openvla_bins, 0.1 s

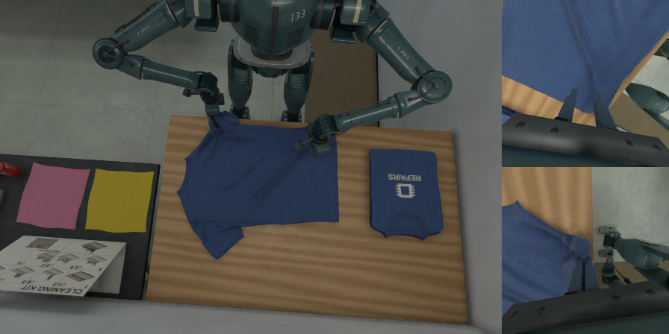R -142 -223 1189, 0 23 97, -11 -97 23, 3. L 229 -78 1120, 0 22 98, -24 -95 21, 30. Base. Camera 2018, -1 -22 -98

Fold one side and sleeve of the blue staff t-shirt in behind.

135 130 127 128 127 126 1 128 128 128 128 128 128 71 129 124 126
